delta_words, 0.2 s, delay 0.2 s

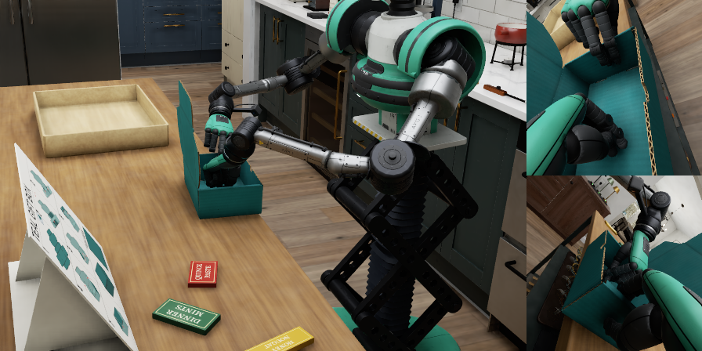R -98 658 1645, -15 90 -40, 19 -37 -91, 4, tips 16 39 122, 24 57 124, 8 60 124, -10 43 56, -22 42 51. L -72 688 1504, 3 100 -1, 61 -3 -79, 0, tips 17 -63 116, 22 -42 122, 5 -40 118, -10 -43 56, -22 -42 51. Base. Camera 1552, 1 39 92, 100 -2 0

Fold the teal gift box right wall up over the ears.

R left 1 up 1 near 2 tipaway 0 close 4t502521491i497489496m498485492r500500500l500500500 L down 8 near 1 tipaway 0t497512507i503496499m499490504r500498497l500499497 B500500500
